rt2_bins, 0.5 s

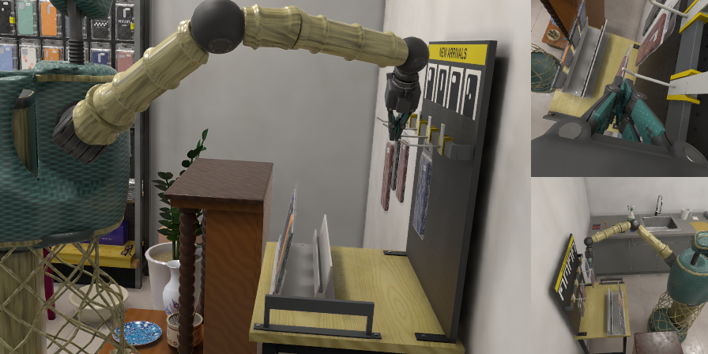R 867 -418 504, 17 47 -87, 94 -34 0, 1. Base. Camera 96 -1779 717, 28 93 -23, 96 -28 5

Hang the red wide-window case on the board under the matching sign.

0 165 115 119 128 128 128 255 128 128 128
